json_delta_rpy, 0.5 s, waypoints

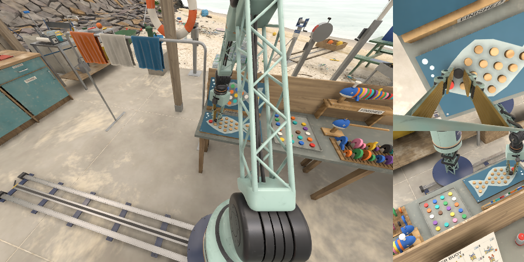R 700 -347 44, 0 0 -100, -95 -32 0, 31. Base. Camera 51 173 772, 60 -32 -73, -46 -89 0

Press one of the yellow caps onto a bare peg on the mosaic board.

{"arm": {"position": {"x": -2.5, "y": -2.1, "z": 21.1}, "grip": 0.20}, "base": {"forward": -0.1, "left": 0.0, "turn_left": 0.0}}
